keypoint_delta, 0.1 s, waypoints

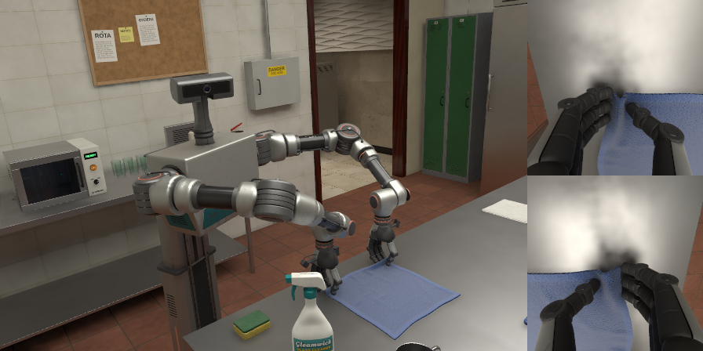R 149 803 1278, 1 100 -1, -57 1 82, 30, tips 0 -31 144, 23 17 146, 0 16 146, -23 15 146. L 377 802 1434, 0 100 -1, 56 -1 -83, 20, tips 0 25 145, 23 -12 147, 0 -12 147, -23 -13 147. Base. Camera 821, -2 30 96, 100 8 0

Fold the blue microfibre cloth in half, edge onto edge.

R501504499496500505501499498t500500500i500495500m500495500r500495500 L501503500493501512505500493t500495500i500506500m500507500r500506500 B500500500
